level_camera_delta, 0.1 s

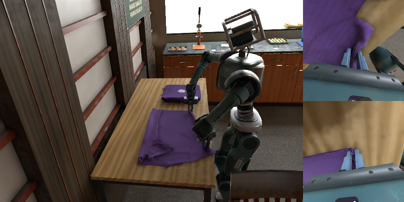R 249 996 1695, 0 100 1, 99 0 -16, 12. L 280 996 1223, 0 100 -1, 94 1 33, 19. Base. Camera 1811, -3 46 89, 100 7 0

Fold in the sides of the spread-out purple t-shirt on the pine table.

R498502501500500500497 L498502499501501499497 B500500500
